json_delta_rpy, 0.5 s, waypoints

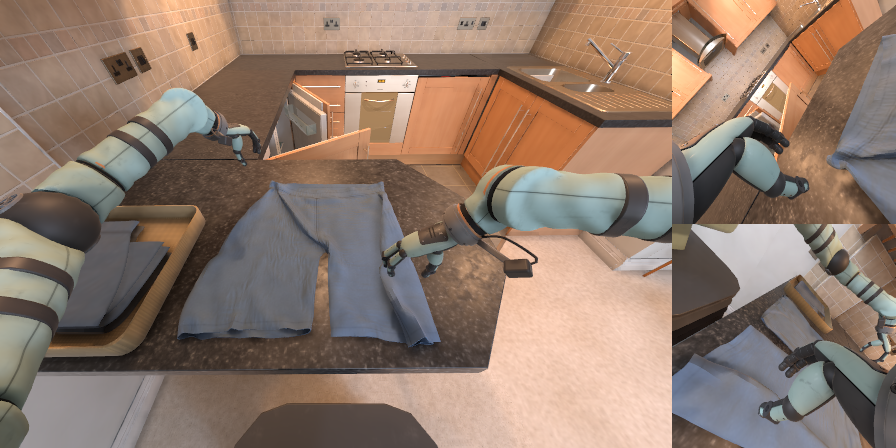R 369 -134 1002, 0 0 -100, 10 99 0, 48, tips 13 9 105, 18 69 105, 3 70 105. L 725 244 1033, 13 -6 -99, -90 41 -14, 46, tips 13 -10 105, 18 -69 105, 3 -68 105. Base. Head 0 39. Camera 148 0 1363, 69 0 -73, 0 -100 0

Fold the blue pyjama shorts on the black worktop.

{"right": {"position": {"x": -20.8, "y": 13.0, "z": -52.6}, "rotation": {"roll": -0.1, "pitch": -0.4, "yaw": -3.2}, "grip": 0.60, "thumb": {"thumb_x": 0.0, "thumb_y": -0.3, "thumb_z": 0.0}, "index": {"index_x": 0.0, "index_y": 0.3, "index_z": 0.0}, "middle": {"middle_x": 0.0, "middle_y": -0.6, "middle_z": 0.1}}, "left": {"position": {"x": 0.2, "y": 0.0, "z": -0.1}, "thumb": {"thumb_x": 0.1, "thumb_y": -0.6, "thumb_z": 0.0}, "index": {"index_x": 0.0, "index_y": -0.2, "index_z": 0.0}, "middle": {"middle_x": 0.0, "middle_y": -0.2, "middle_z": 0.0}}, "base": {"forward": 0.1, "left": 0.0, "turn_left": 0.0}}
